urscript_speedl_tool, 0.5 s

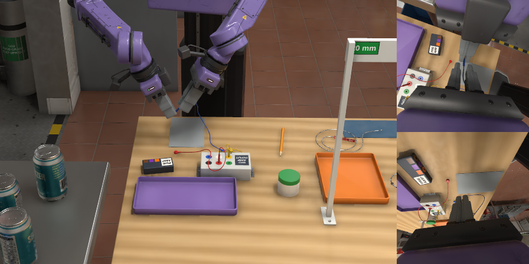R -76 875 1473, 43 90 6, -13 0 99, 4. L -36 857 1477, -53 85 -7, -13 0 99, 16. Camera 979, 0 54 84, 100 0 0

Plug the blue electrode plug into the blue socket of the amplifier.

speedl(in_tool([0.000, 0.000, 0.000, 0.00, 0.00, 0.00]), a=5) # right
rq_move(255) # right
speedl(in_tool([0.000, 0.000, 0.018, 0.00, 0.00, 0.00]), a=5) # left
rq_move(212) # left
